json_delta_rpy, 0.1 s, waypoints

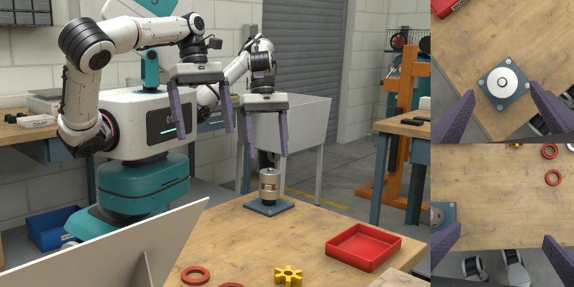R 327 -87 239, 28 -12 -95, -39 -92 0, 128. L 406 102 150, 25 -23 -94, -68 -73 0, 86. Base. Camera 895 -916 473, -53 81 -25, 84 55 1

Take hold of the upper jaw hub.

{"right": {"position": {"x": 0.2, "y": 0.4, "z": -0.3}, "rotation": {"roll": 0.0, "pitch": 0.1, "yaw": 0.2}}, "left": {"position": {"x": 2.0, "y": -1.1, "z": -6.8}, "rotation": {"roll": -0.2, "pitch": 0.1, "yaw": 0.3}}, "base": {"forward": 0.0, "left": -0.1, "turn_left": 0.0}}
